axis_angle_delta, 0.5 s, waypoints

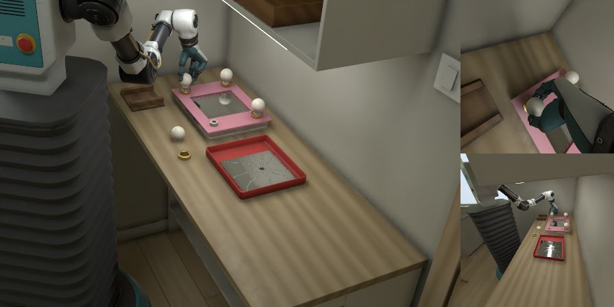R 541 -276 96, -33 18 -93, 81 -44 -38, 35, tips 15 24 124, 24 73 126, 6 73 125, -10 41 59, -21 40 53. Base. Camera -1297 -668 1033, 83 10 -55, 15 -99 6

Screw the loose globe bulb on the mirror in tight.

position: 0.0 0.0 0.0; rotation: 0.00 0.00 -1.00 65.6; gripper: 2.0; thumb: 0.2 2.3 -0.6; index: -0.2 -1.4 -0.3; middle: 0.0 -1.4 -0.4; ring: -0.1 0.2 -0.3; little: 0.0 0.1 -0.1
base: 0.0 0.0 0.0
